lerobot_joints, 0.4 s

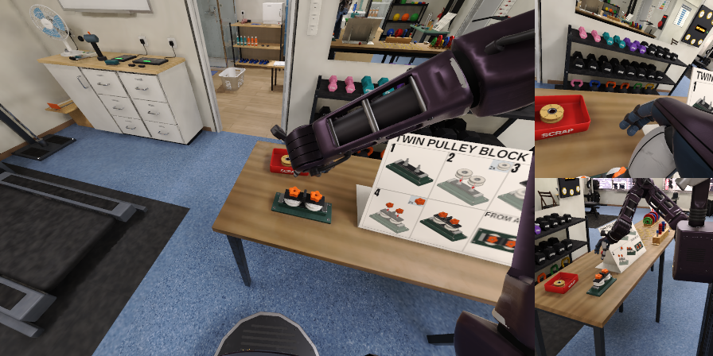R joints 134 19 -134 124 -108 71 -21, 490 -79 192, 30 19 -93, 64 -77 5, 61, tips 12 2 104, 20 76 105, 5 77 105, -8 33 55, -18 33 50. Torso joints 654. Base. Camera 130 5 525, 68 5 -73, 7 -100 0
{"j1.pos": 133.8, "j2.pos": 19.2, "j3.pos": -133.5, "j4.pos": 124.2, "j5.pos": -107.9, "j6.pos": 71.4, "j7.pos": -21.1, "grip.pos": 76, "thumb_x.pos": 12.3, "thumb_y.pos": 2.4, "thumb_z.pos": 104.1, "index_x.pos": 19.7, "index_y.pos": 76.3, "index_z.pos": 105.2, "middle_x.pos": 5.4, "middle_y.pos": 76.5, "middle_z.pos": 105.1, "ring_x.pos": -8.0, "ring_y.pos": 33.4, "ring_z.pos": 55.3, "little_x.pos": -18.1, "little_y.pos": 33.0, "little_z.pos": 50.2, "t1.pos": 653.6, "forward.pos": 0.0, "left.pos": 0.0, "turn_left.pos": 0.0}

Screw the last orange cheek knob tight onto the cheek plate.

{"j1.pos": 135.3, "j2.pos": 31.4, "j3.pos": -139.2, "j4.pos": 138.4, "j5.pos": -127.6, "j6.pos": 74.2, "j7.pos": -7.5, "grip.pos": 77, "thumb_x.pos": 12.4, "thumb_y.pos": 2.2, "thumb_z.pos": 104.0, "index_x.pos": 19.7, "index_y.pos": 76.5, "index_z.pos": 105.2, "middle_x.pos": 5.4, "middle_y.pos": 76.7, "middle_z.pos": 105.1, "ring_x.pos": -8.0, "ring_y.pos": 33.7, "ring_z.pos": 55.1, "little_x.pos": -17.9, "little_y.pos": 33.0, "little_z.pos": 49.7, "t1.pos": 653.5, "forward.pos": -0.1, "left.pos": 0.0, "turn_left.pos": 0.0}
